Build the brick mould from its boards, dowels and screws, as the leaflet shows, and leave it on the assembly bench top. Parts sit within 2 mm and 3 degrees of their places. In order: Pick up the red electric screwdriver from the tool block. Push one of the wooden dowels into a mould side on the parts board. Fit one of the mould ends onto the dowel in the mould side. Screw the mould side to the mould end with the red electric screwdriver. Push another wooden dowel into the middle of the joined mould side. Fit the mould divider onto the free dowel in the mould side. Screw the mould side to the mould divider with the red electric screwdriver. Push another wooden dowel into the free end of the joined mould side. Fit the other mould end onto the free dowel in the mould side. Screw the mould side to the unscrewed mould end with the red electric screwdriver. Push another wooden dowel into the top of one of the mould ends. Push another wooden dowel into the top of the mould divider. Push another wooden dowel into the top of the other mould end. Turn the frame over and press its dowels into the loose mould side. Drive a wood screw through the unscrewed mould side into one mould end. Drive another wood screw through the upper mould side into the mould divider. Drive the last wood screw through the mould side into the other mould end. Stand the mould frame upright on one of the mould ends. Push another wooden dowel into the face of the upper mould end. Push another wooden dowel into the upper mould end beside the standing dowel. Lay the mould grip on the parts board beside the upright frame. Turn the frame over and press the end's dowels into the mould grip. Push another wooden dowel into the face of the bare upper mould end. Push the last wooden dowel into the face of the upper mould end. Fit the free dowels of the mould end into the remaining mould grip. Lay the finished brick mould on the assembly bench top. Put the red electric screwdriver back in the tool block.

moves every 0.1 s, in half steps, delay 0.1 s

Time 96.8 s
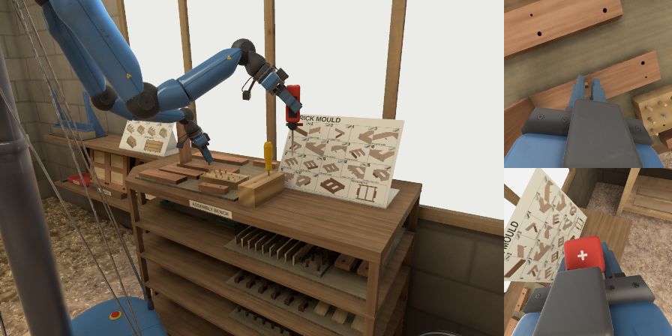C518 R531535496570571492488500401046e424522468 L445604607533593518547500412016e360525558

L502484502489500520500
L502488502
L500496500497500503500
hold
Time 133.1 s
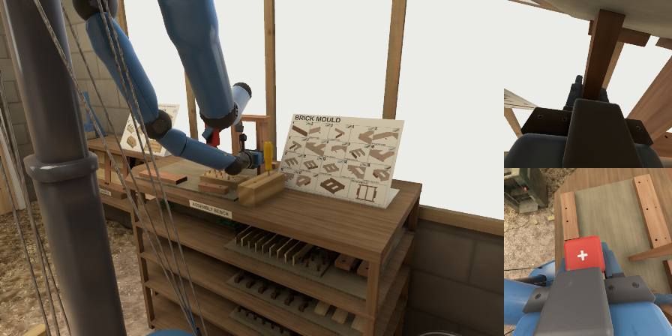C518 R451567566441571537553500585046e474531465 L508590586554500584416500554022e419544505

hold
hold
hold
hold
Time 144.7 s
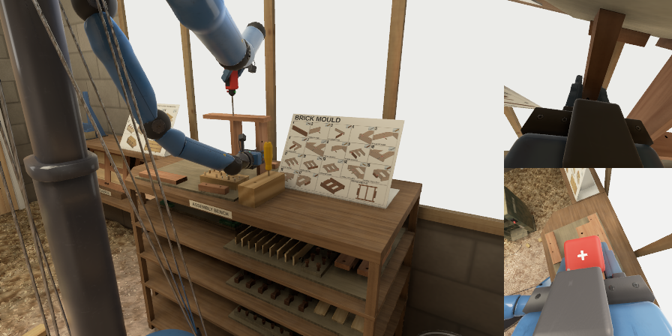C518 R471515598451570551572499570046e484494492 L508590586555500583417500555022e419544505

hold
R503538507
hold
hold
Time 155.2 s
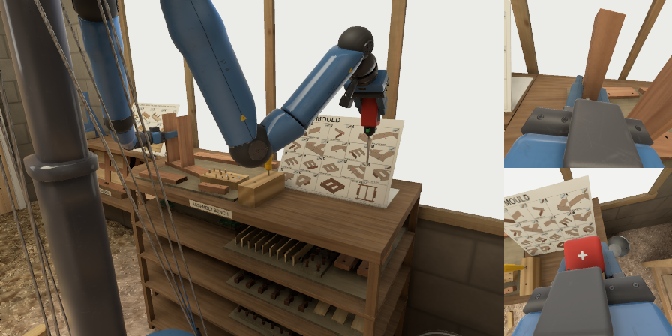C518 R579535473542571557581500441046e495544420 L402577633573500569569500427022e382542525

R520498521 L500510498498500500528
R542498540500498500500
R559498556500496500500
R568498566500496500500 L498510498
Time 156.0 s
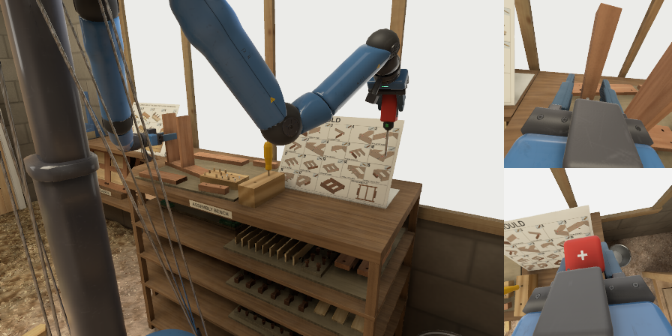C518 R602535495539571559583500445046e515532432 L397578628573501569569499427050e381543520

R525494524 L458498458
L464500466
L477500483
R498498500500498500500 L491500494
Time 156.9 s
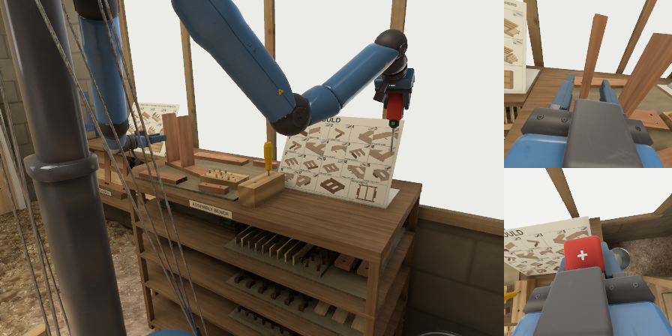C518 R605535498538571559584500446046e518530434 L389578621573501569569499427050e380545516

hold
R498496498
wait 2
L500498500
R498488498e498490500 L500488500e500488502
R498470498e498474500 L500474500e500472502
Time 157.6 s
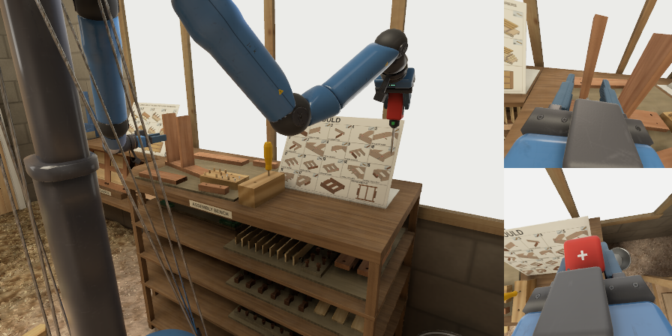C518 R605534497538571559584500446046e517529433 L389577621573501569569499427050e380544516

R498454500e500460500 L498458498e500462500
R498448500e502456500 L498450498e500460498
R498448498e502456500 L498452500e500458498
R498458498e498460500 L498460500e500458502
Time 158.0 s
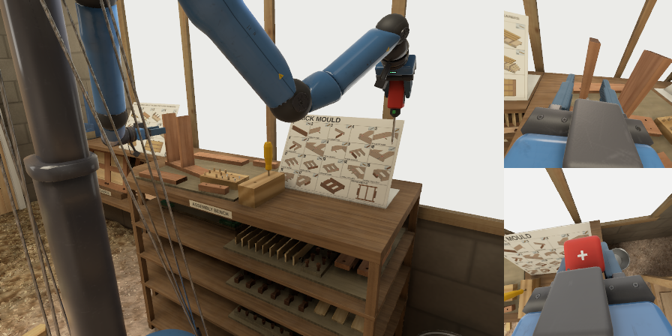C518 R605524497538571559584500446046e518520434 L389567621573501569569499427050e380535515

R500472500e496468499 L500474500e497462505
L500490500
hold
hold
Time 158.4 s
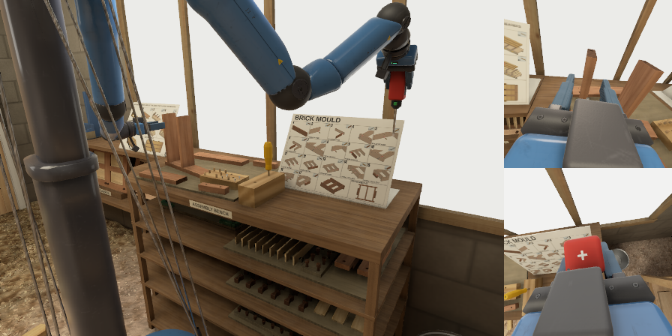C518 R605521497538571559584500446046e517515433 L389564621573501569569499427050e380530516

hold
hold
L498472483496502501469
L496446464489502504500
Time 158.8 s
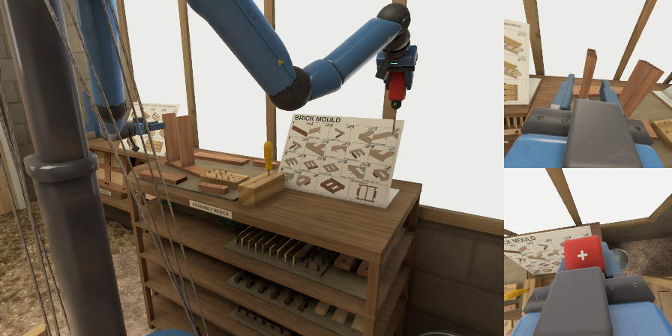C518 R605521498538571559584500446046e518515434 L389562620573502568568499427050e381531513

L496426452486502507500
L498412444484504509500
L501408441482504508500
L511416441479504510500
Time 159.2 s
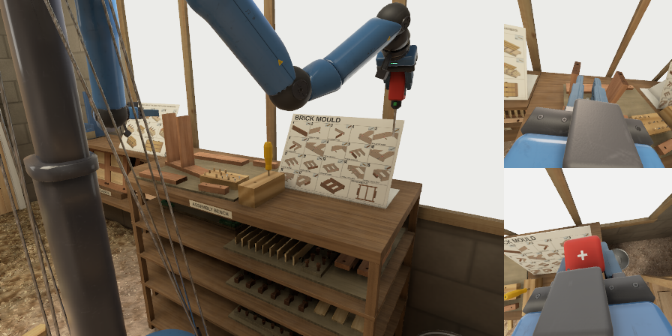C518 R605521497538571559584500446046e518515434 L389544608574515566567493426019e387534501

L541444443475504513500
L573476448468504517500
L594506455466504517500
L602524463468504517500
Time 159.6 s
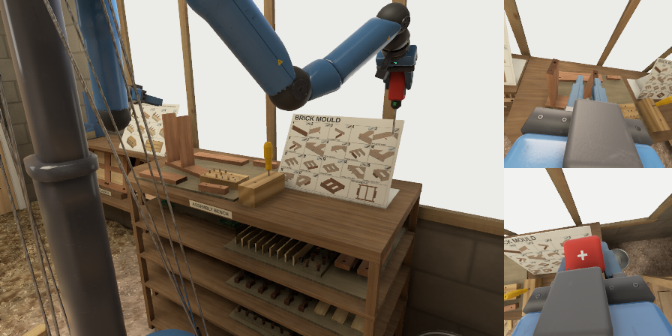C518 R605521497539571559584500446046e518515434 L403538597572539558567484428019e392535492

L602534465468504517500
L596538464469500518500
L587550459473498521500
L573564455476496524500
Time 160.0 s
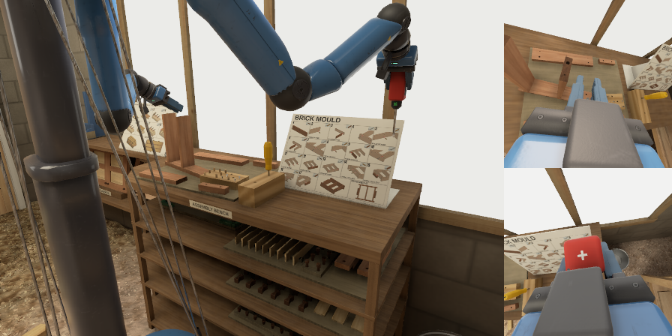C518 R605521497538571559584500446046e518515434 L425547589564561546570478432019e394535485

L558578451482494525500
L544588448487494524500
L537592445489494524500
L534590446491492525500
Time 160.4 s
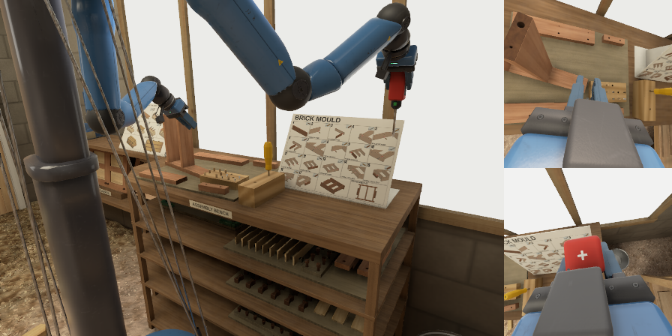C518 R605521497538571559584500446046e518515434 L436566577549577541577485438019e390534476

L534590446491492525500
L534592448491492525500
L531588450491492525500
L529582453491492523500
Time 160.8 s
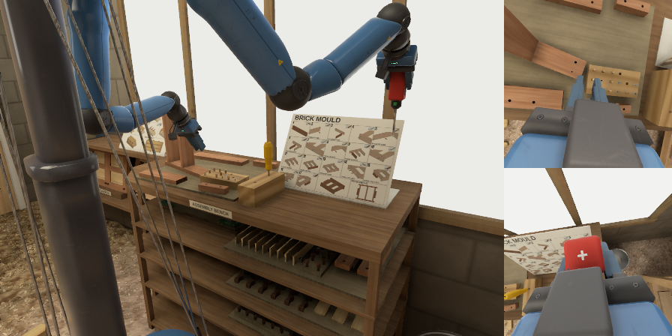C518 R605521497538571559584500446046e518515434 L443586566530588538583496444019e384534475

L519572469493496513500
L509560486497498505500
L501534494
hold
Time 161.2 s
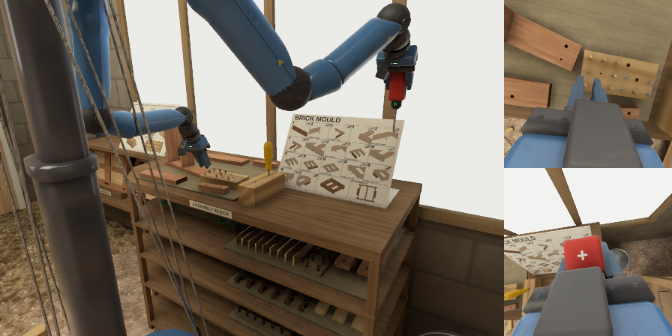C518 R605521497538571559584500446046e518515434 L446599562523590536584500446019e384534478

hold
hold
hold
L498512500
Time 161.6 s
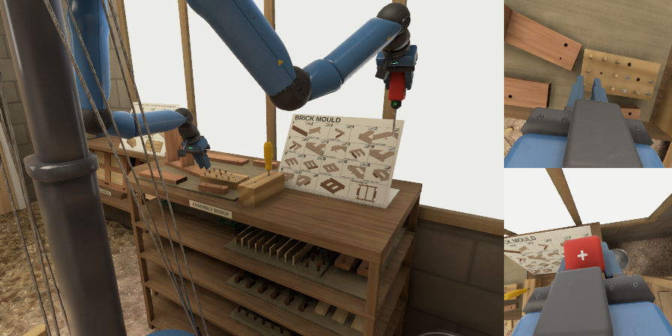C518 R605521497538571559584500446046e518515434 L446599562523590536584500446019e384534478

L497524497
L497524497500500502500
L498520500
L500512500
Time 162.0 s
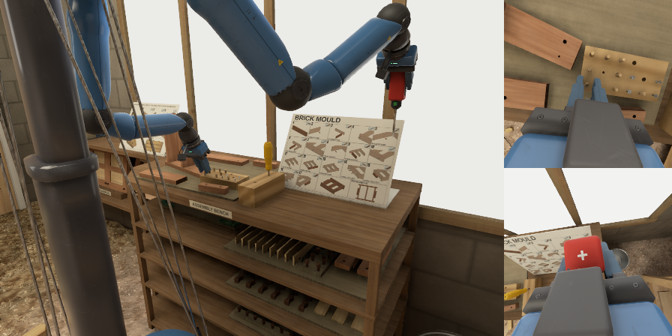C518 R605521497538571559584500446046e518515434 L446604561522591536584500446019e384534479

hold
hold
L498498500500500500481
hold
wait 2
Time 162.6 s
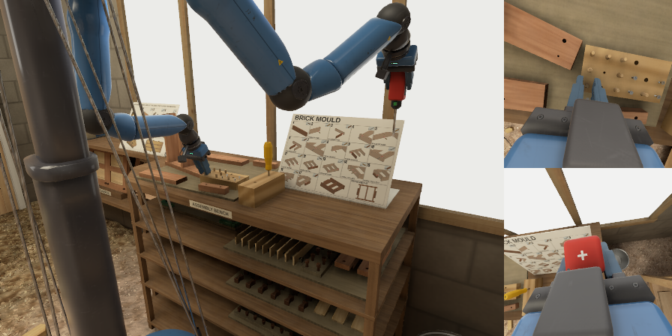C518 R605521497538571559584500446046e518515434 L446604561522591536584501446008e384534479

hold
hold
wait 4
L500482500
L500464502
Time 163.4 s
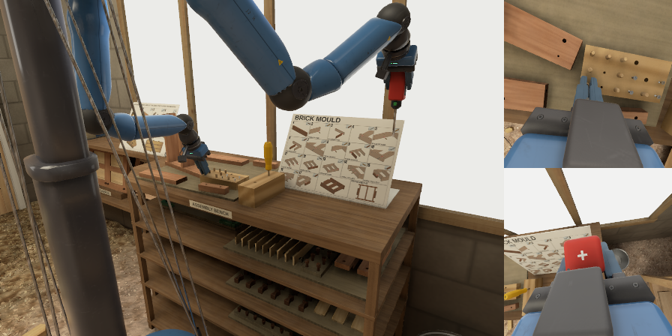C518 R605521497538571559584500446046e518515434 L446603561522591536584501446006e384534479

L500454510
L498456526
L499472561
L497492589
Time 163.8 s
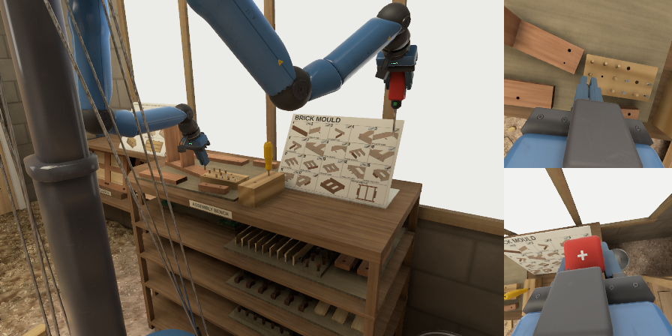C518 R605521497538571559584500446046e518515434 L446594568522591536584500446006e387535482

L496508595
L494522583500498500500
L495534552
L495540521
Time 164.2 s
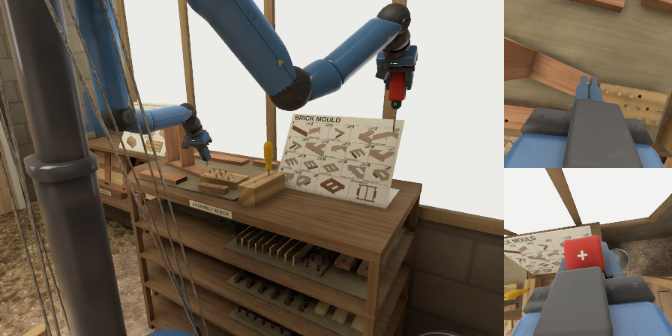C518 R605521498538571559584500446046e518515434 L445599586522591535584500446006e395535494

L497526503
hold
hold
hold
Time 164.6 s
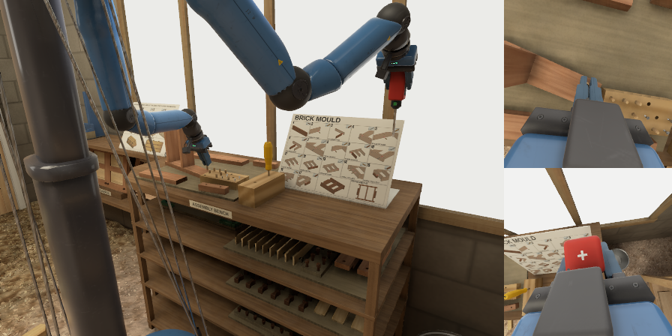C518 R605521497538571559584500446046e518515434 L445602586522591536585500447006e396535495

hold
hold
hold
L498502498
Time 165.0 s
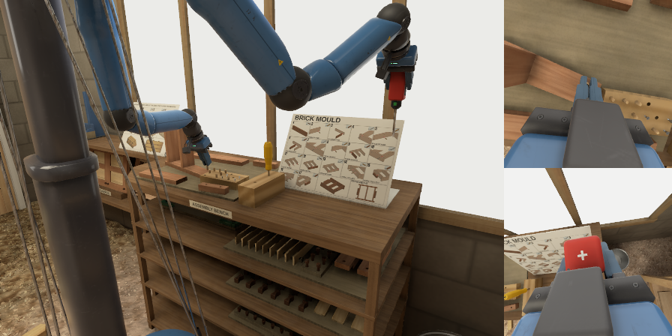C518 R605521498538571559584500446046e518515434 L445603586522591536585500447006e396535495

L498504498
L497504497
L496504499
L498508500
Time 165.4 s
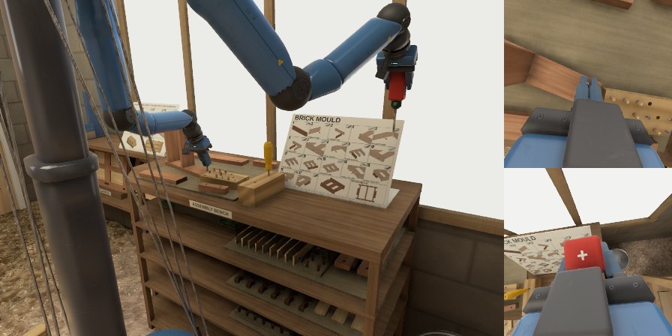C518 R605521497538571559584500446046e518515434 L444604586522591536585500447006e396535495

L500510500
L500512500
L498512500
L498512500
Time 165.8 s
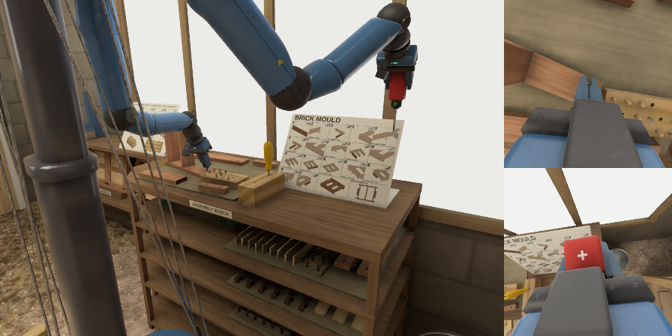C518 R605521497538571559584500446046e518515434 L444605586522590536585500447006e396535495

hold
L498510500498500502500
hold
L498508500
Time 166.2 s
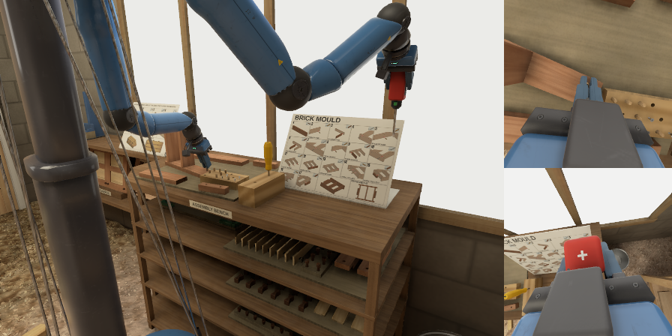C518 R605521497538571559584500446046e518515433 L444605586522591536585501447006e396535495

L498506500
L498502500498500500510
hold
hold
hold
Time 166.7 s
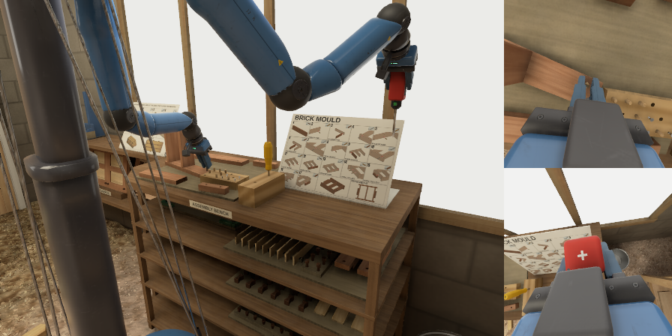C518 R605521498538571559584500446046e518516434 L444606586522591535585500447016e396535495

L500496500500500502500
L500490500492500507500
L502486502486500509500
L501484504481500510500
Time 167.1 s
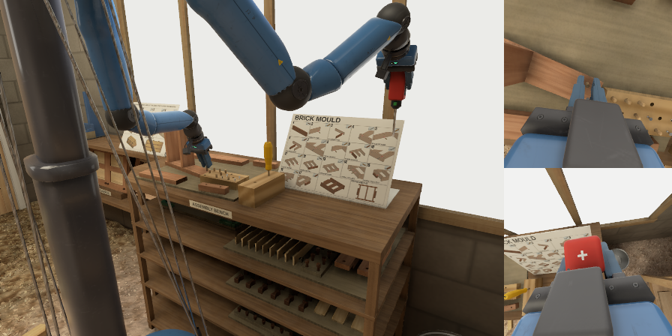C518 R605521497538571559584500446046e518515434 L445604586519593530585501447016e397535498

L501484504481500512500
L500488502488500508500
hold
hold
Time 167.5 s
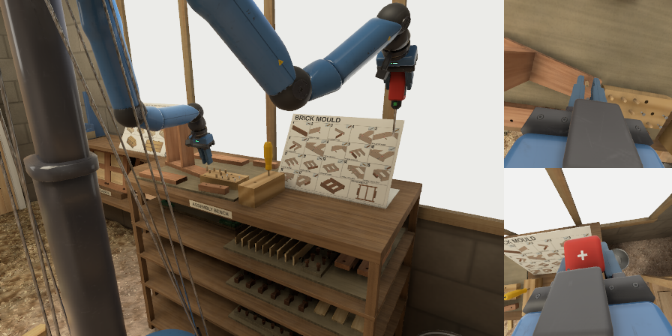C518 R605521498538571559584500446046e518515434 L445602587513597522584500447016e400534503

L498498500500500500484
hold
hold
hold
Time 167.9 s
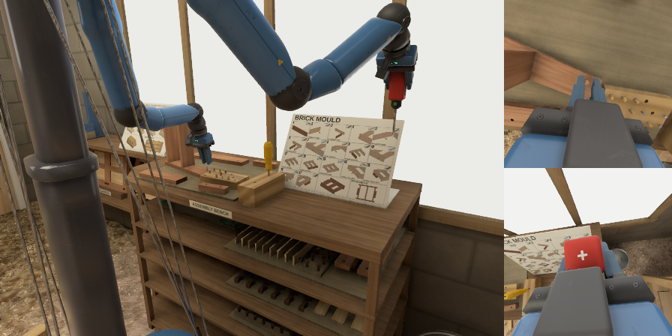C518 R605521497538571559584500446046e518515434 L445601587513597522584500447016e400534504

hold
hold
L498502498
L498514500
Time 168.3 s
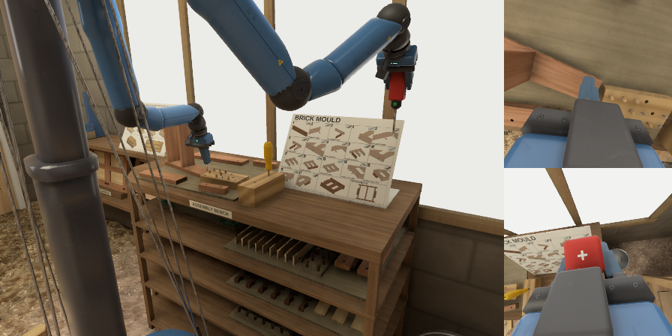C518 R605521497538571559584500446046e518515434 L445602587513597522585500447000e400534504

L500526500
L498530498
L498534498
L498534498
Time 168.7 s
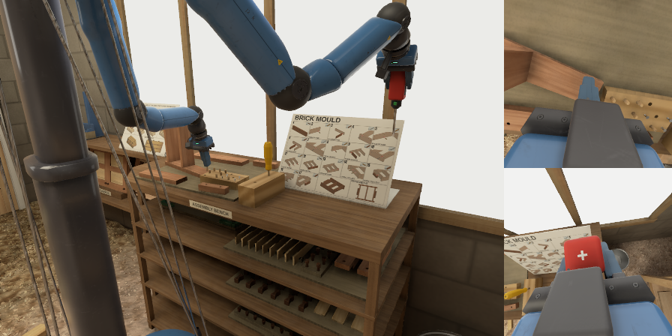C518 R605520497538571559584500446046e517515434 L445605587514596523585501447000e400534504

hold
hold
hold
L498504498
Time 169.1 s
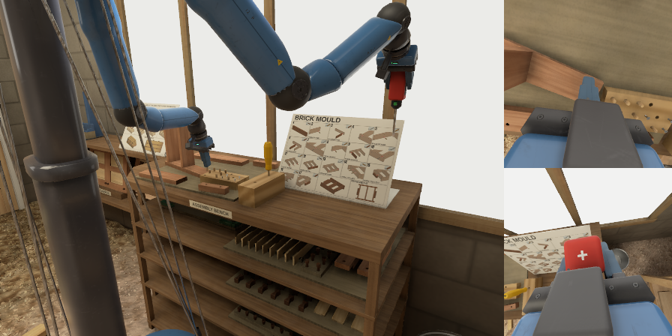C518 R605521497538571559584500446046e517515433 L445605587514596523585501447000e401534504

L493480496496496499540
L469470491489476494540
L442474477480454488540
L425482469474440486540
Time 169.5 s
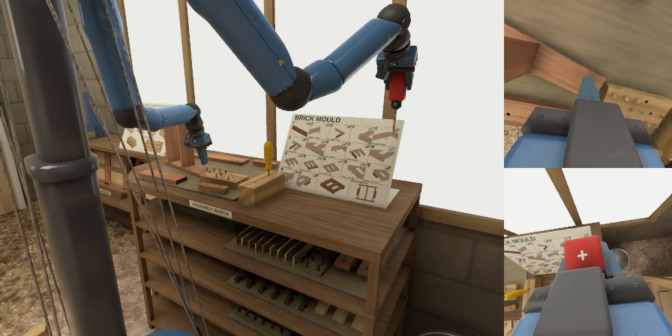C518 R606521498538571559584500446046e518516434 L438601584514598516593493463013e398534501

L418486472470436487540
L418492482468436487540
L420496491468436489540
L421496497467434491529
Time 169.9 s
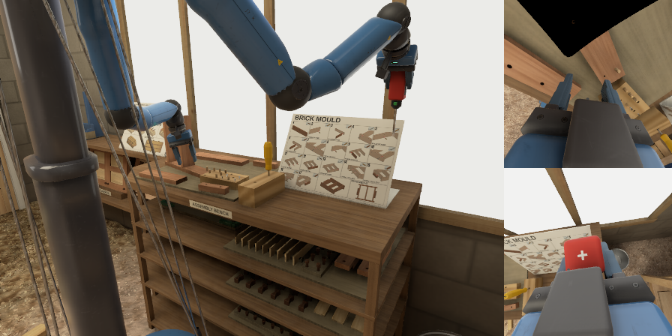C518 R605520497538571559584500446046e518515433 L420598579520598502597480514071e395535500

L422496501467434493500
L420494503466436495500
L420494501466438497500
L422496499465440501500
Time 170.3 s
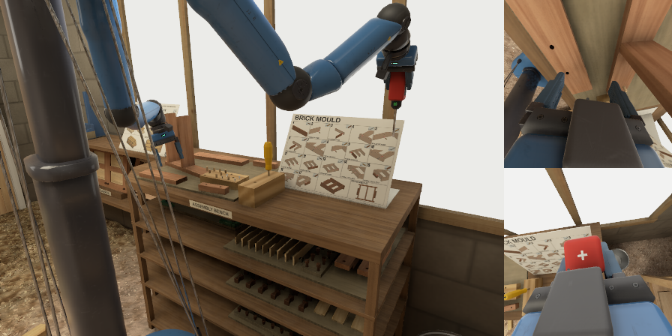C518 R605521498538571559584500446046e518515434 L403597580528595488576486563085e392533507

L428504501467444503500
L451524502477462501500
L475540501487482501500
L492530498496494501500
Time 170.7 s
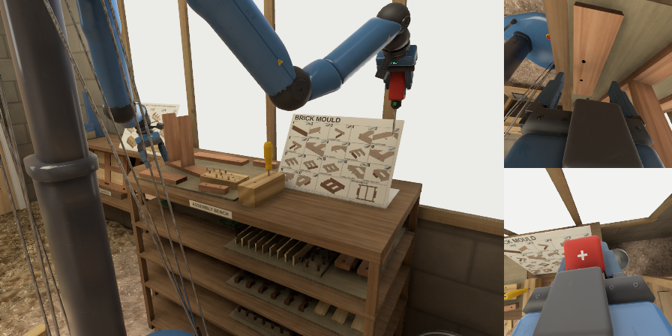C518 R605521497538571559584500446046e518515434 L392602580532593480554500584085e388532515

hold
L500500498
hold
hold
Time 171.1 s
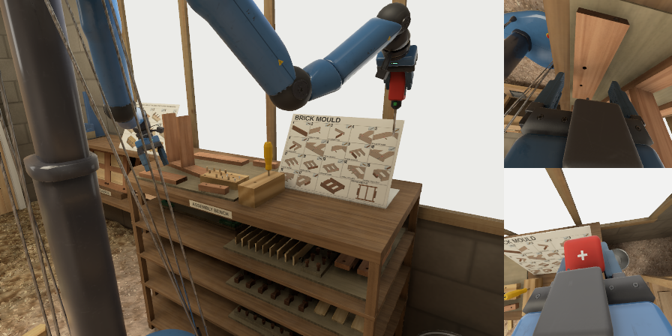C518 R605521497538571559584500446046e518515434 L392603580532593480554500584085e388531515

hold
hold
hold
L500516502
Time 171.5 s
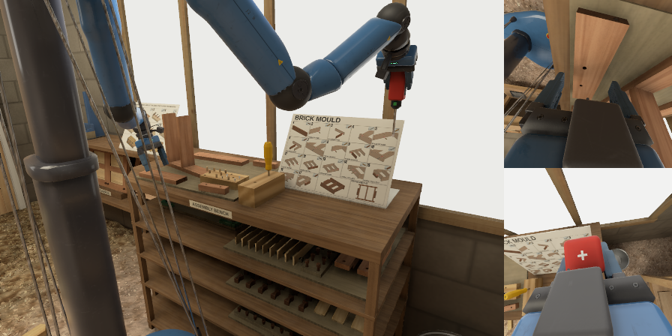C518 R605521498538571559584500446046e518515434 L392603580531593480554500584085e388532515

L500534502
L498538502
L498532502
L498518500
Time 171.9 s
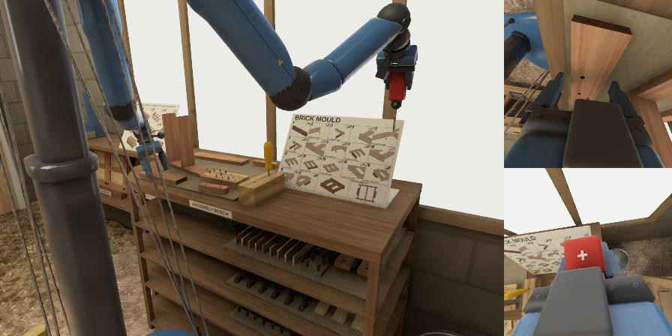C518 R605521497538571559584500446046e518515434 L392611580532593480554500584085e388531518

hold
hold
L500498500500500500460
L500498500500500500460
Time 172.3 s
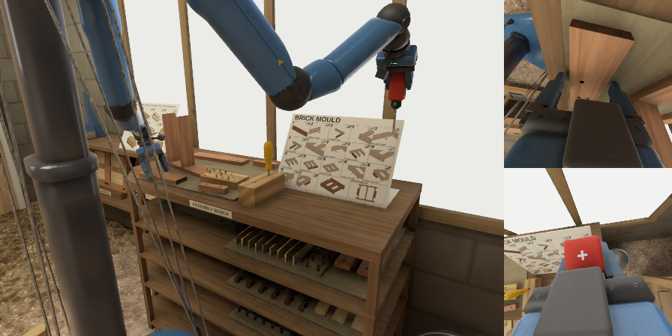C518 R605521497538571559584500446046e518515434 L392612580531593480554500584085e388531518

L500500500500500500460
hold
L498500500500500500460
L498498500500500500460
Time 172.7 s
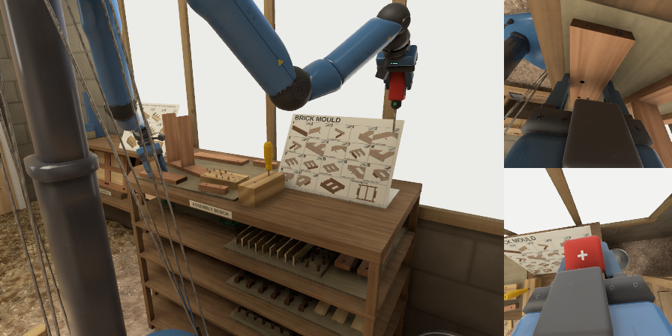C518 R605521497538571559584500446046e518515434 L392612580531593480554500584064e388531518

L498498500500500500490
L500498500500500500490
L500498500500500500490
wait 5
L498472500
L500446500
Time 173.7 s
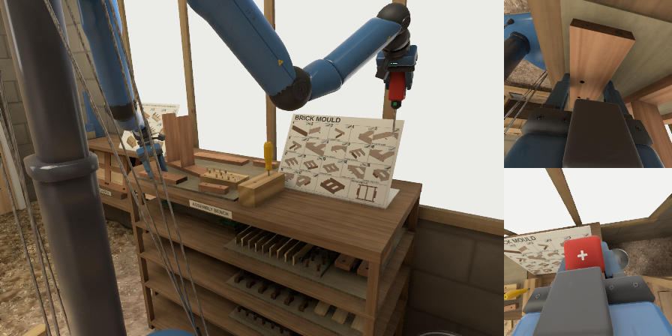C518 R605521498538571559584500446046e518515434 L392611580531593480554500584064e388531517

L507436497505500505500
L516434491512502511500
L529436488522504519500
L542436485531504527500
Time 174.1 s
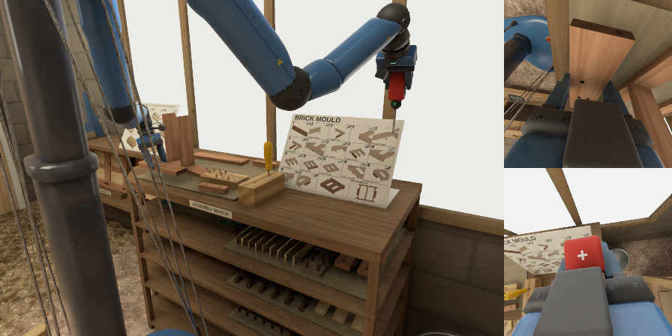C518 R605521498538571559584500446046e518515434 L394597580525596486555498584064e391534506

L549432482534506532500
L549426480536508534500
L549424482536508534500
L549426482535506536500
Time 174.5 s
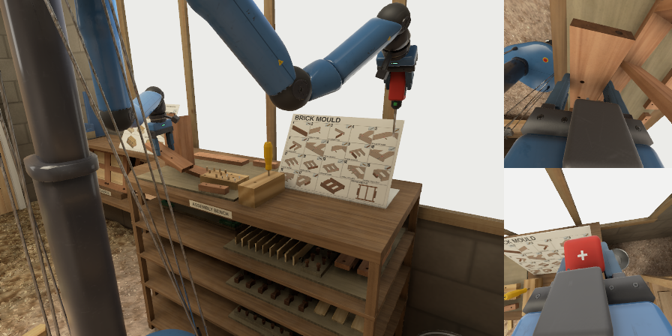C518 R606521497538571559584500445046e518515434 L405582576499599512560491579064e393535489

L549426482535506536500
L550426484533506538500
L552434489532506540500
L554446497532504540500
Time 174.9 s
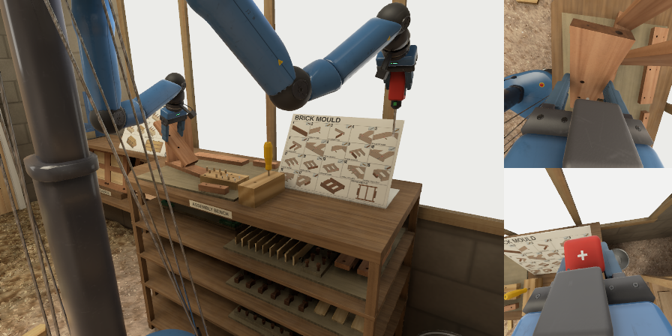C518 R605521497538571559584500446046e518515434 L416566572472588537566490574064e390535486

L557468510532504540500
L562488526530504541500
L562502534530504541500
L562508534528504539500
